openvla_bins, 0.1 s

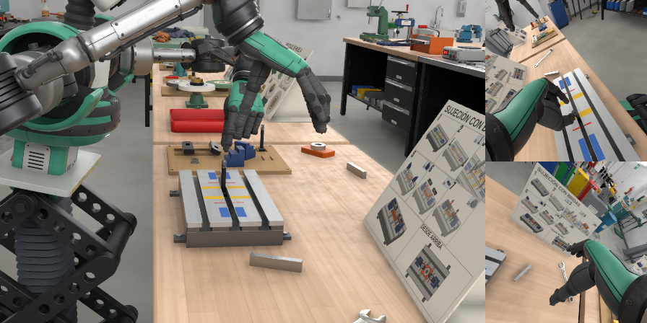R 55 -60 877, -4 96 28, 100 4 2, 96, tips 15 -12 123, 21 106 124, 4 106 125, -13 107 122, -28 104 102. L -35 -39 1238, -29 93 23, -15 -28 95, 13, tips 15 -27 124, 15 -67 126, 7 -43 74, -10 -40 66, -21 -39 60. Base. Camera 437, 4 -96 -27

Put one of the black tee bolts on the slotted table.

128 128 128 128 128 128 255 128 128 128 128 128 128 128 128 128 128 128 128 128 128 128 127 137 130 128 128 128 34 128 128 128 128 128 128 128 128 128 128 128 128 128 128 128 128 128 128
